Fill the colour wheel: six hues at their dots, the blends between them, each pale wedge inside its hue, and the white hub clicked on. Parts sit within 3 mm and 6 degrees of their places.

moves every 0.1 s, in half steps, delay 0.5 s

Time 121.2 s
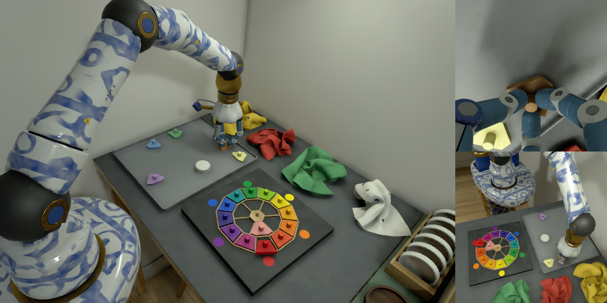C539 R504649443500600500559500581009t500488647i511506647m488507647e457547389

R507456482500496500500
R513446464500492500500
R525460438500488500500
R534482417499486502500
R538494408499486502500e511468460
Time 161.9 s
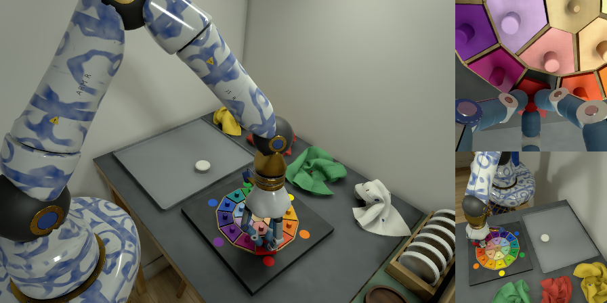C539 R526645348506598480599493493008t500488646i510506647m489506646e463528364

R507512508516494505500
R503520503
R500514500502500501500
R500504500502500501500
hold
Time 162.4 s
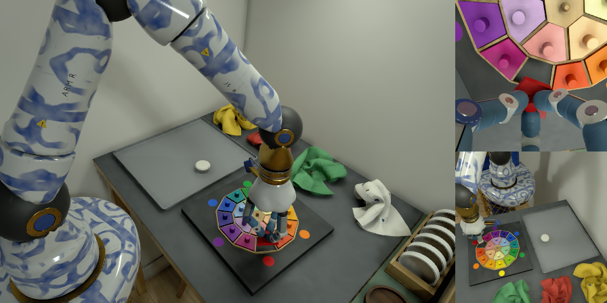C539 R527637349502600495600498497007t500488646i510506646m490506646e463523353

hold
R497508500500498500500
R497516500500494500500
R497520500500494500500
R497520500500496500500
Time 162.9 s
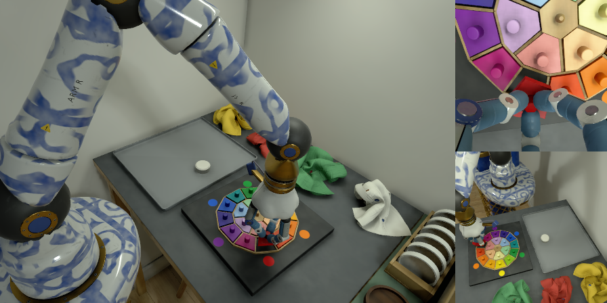C539 R528640350500600500600500499007t500488646i510506646m490506646e466524352

R498516499i491494495m510495495
R500514500
R500510500
R500508500
R500504500
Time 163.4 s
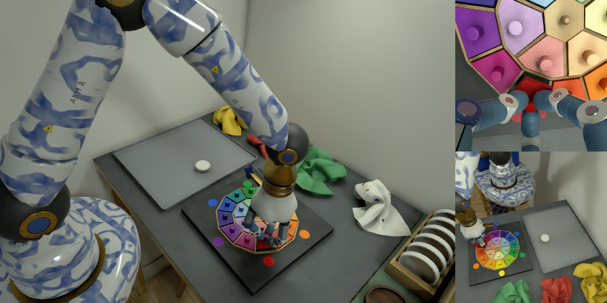C539 R527644350500600500600500502007t500488646i510506646m490506646e468525353

hold
hold
R500502500t500504498i495497497m505497497
R500500500t500499500i499500500m501500500
Ri501500500m499500500
